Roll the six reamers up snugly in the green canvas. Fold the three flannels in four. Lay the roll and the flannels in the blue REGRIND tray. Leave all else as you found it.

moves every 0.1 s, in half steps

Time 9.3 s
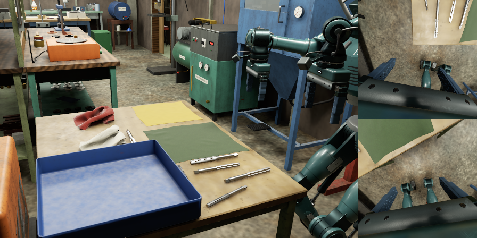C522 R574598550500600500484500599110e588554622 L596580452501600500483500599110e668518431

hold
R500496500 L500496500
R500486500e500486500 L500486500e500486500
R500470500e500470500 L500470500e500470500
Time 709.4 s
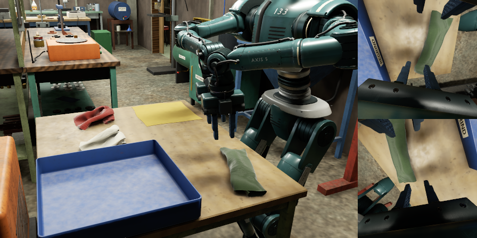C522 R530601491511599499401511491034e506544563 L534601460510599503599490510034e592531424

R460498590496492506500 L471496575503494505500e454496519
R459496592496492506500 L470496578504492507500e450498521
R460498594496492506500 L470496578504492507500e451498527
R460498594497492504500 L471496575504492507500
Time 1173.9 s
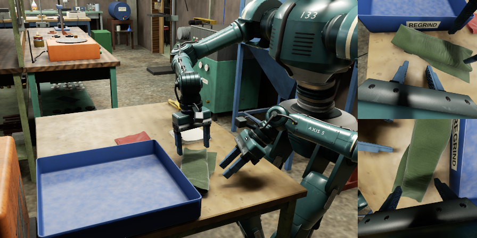C522 R512621478509600500411508454089e506562552 L535627454435576495495501600045e627587408

R498496492498462492500 L500502518498502496495
R497496490496462493500 L498502519
R499498489496464491500 L496502522498502496500
R498500487494464492500 L492502524498502496500e475506513
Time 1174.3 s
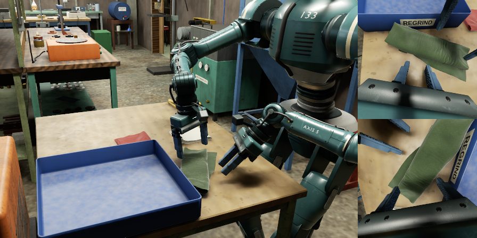C522 R512620476515599501428512431096e506561550 L534627458437577495496503600040e624590411

R500500487494462492500 L491502527498502496500
R500500487492462493500 L493502526498502496500
R503500487491464491500 L493502526498504496500
R500500487492464493500 L491502527498504496500
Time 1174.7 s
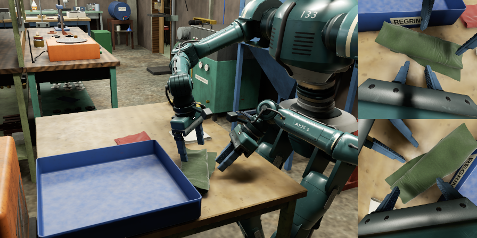C522 R512620473521598500451511414096e506561547 L532627464439579496498504600040e619591414

R500500487494464492500 L491504527497502495500
R500500487494464492500 L491504527500502496500
R503500487492466493500 L492504524500502496500
R502502490492472493500 L492504520501502497500
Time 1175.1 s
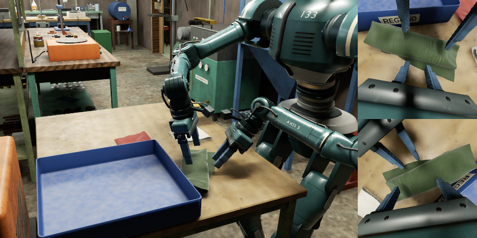C522 R512620470526597502476508403096e508561543 L530628469441581496500505600040e614594418

R503502492492478493500 L492506515502502499500
R504504494492482493500 L492506511504502498500
R505504493493484495500 L492506511505502497500
R504504494495486494500 L490506507505502497500
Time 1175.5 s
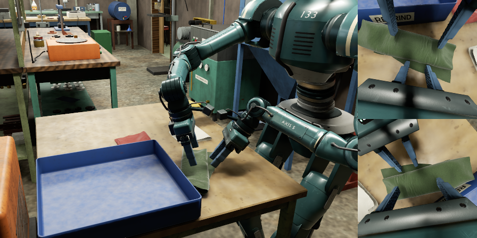C522 R513621469530595501491504401096e508562542 L529630472442582499501503600040e612594420

R504504494495490494500 L492508506
R503502496496492496500 L494506505503502501500
R504502498496494497500e497496499 L496504504
L498502501502500499500
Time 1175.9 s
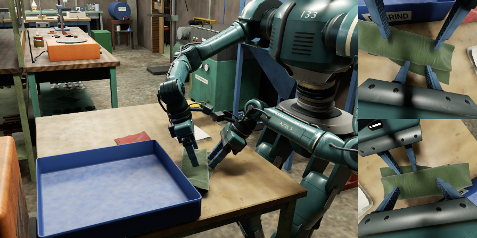C522 R514622468534594500497501400096e509562541 L527631473443582501503501600040e611595421

hold
hold
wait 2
L498502501
L496504502
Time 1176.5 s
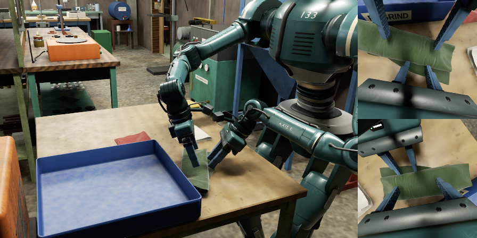C522 R514622468534594500498500400096e508562541 L527631473443582501502500600040e611595421

L496504500
L497504499
L497504499
L498504501
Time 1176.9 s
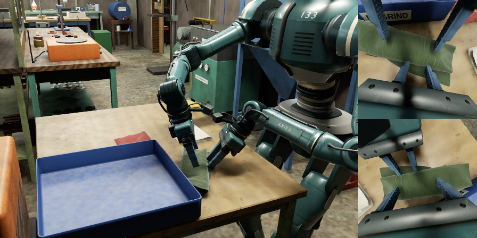C522 R514622468534594500497500400096e508562541 L526632473443582501502500600040e611595421

hold
hold
hold
hold
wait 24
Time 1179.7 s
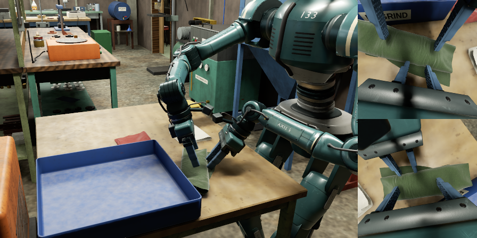C522 R514622468534594500497500400096e508562541 L526632473443582501502500600040e611595421

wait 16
L499504498
L500506500
L500506500
L500508500
hold
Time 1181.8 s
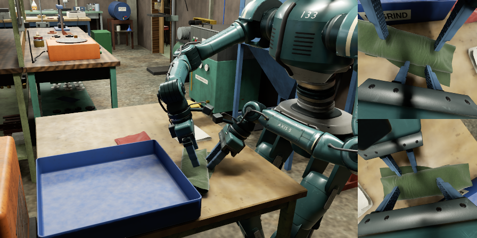C522 R514622468534594500497500400096e508562541 L526632473442582502503500600040e611595421

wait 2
L502508499
L506508499500500500500
L511508499499500503500
L517508498499500503500
L521510498499500503500
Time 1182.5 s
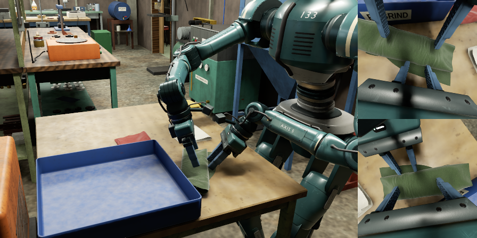C522 R514622468534594500497500400096e508562541 L527632473440580502503500600040e613595421

L524510499499500503500
L526510498499500503500
L526510498501500502500
L526512498499500503500
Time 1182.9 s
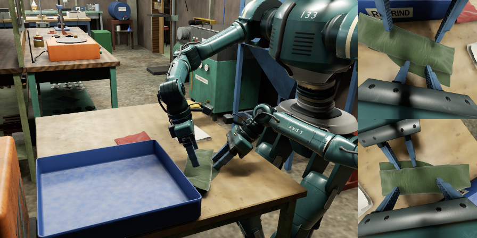C522 R514622468534594500497500400096e508562541 L531632473437577502502500600040e618595419

L527512500499500503500
L527512500501500502500
L527512500500500500500
L527512500498500501500
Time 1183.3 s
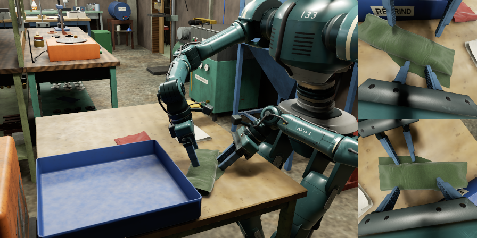C522 R514622468534594500497500400096e508562541 L535632473433574502502500600040e623595419

L527512500499500503500
L529512499501500502500
L528514497500500500500
L526514498498500501500
